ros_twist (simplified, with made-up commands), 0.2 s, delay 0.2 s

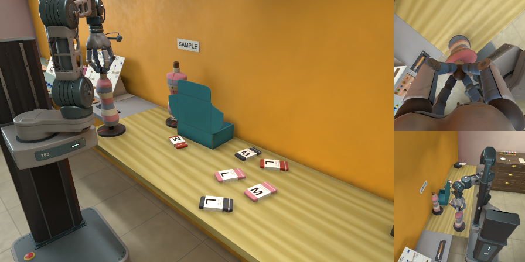R -58 338 319, -1 0 -100, 4 -100 0, 22, tips 0 -21 156, 20 0 156, 0 21 157, -21 0 157. Base. Camera 1216 -171 634, -69 58 -44, 65 76 -1

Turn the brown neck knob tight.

twist: {linear: {x: 0.004, y: 0.000, z: -0.011}, angular: {x: 0.00, y: 0.01, z: -0.75}}
gripper: {position: 0.007}
thumb: {thumb_x: 0.000, thumb_y: 0.000, thumb_z: 0.000}
index: {index_x: 0.000, index_y: 0.000, index_z: 0.000}
middle: {middle_x: 0.000, middle_y: 0.000, middle_z: 0.000}
ring: {ring_x: 0.000, ring_y: 0.000, ring_z: 0.000}
cmd_vel: {linear: {x: 0.000, y: 0.000}, angular: {z: 0.00}}
